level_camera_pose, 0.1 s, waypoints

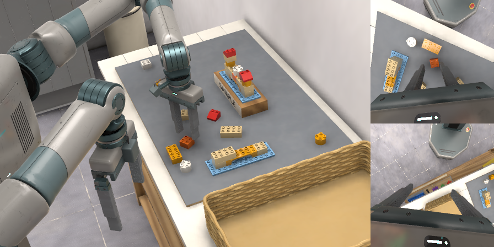R -235 892 914, 0 100 0, 27 0 96, 128. L -136 1126 1418, 0 100 0, -77 0 64, 50. Base. Camera 1931, -8 61 79, 99 13 0
R441723479500600500527500596128 L466782605500600500423500564050 B500500500

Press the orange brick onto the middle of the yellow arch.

R441723478500600500527500596128 L464784606500600500422500563050 B500501500
